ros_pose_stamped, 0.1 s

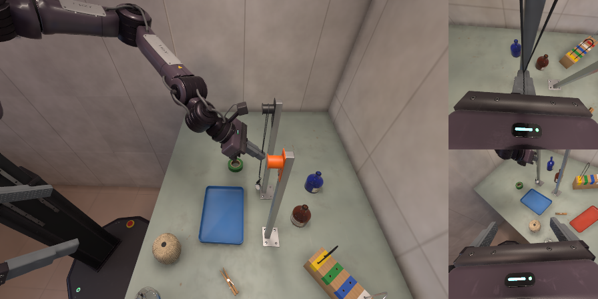R 412 2 1167, 19 72 -67, 93 -36 -12, 110. L 632 390 1005, 72 24 -65, 32 -95 0, 1. Camera 727 0 1455, -33 60 -73, 90 43 -5
right_pose: {position: {x: 0.4124, y: 0.0024, z: 1.1669}, orientation: {x: -0.768, y: -0.496, z: -0.300, w: 0.272}}
right_gripper: {position: 0.1100}
left_pose: {position: {x: 0.6324, y: 0.3901, z: 1.0052}, orientation: {x: -0.895, y: -0.149, z: -0.416, w: 0.067}}
left_gripper: {position: 0.0007}

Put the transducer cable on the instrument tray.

right_pose: {position: {x: 0.4127, y: 0.0024, z: 1.1668}, orientation: {x: -0.767, y: -0.496, z: -0.301, w: 0.272}}
left_pose: {position: {x: 0.6325, y: 0.3901, z: 1.0049}, orientation: {x: -0.894, y: -0.149, z: -0.416, w: 0.067}}
left_gripper: {position: 0.0003}
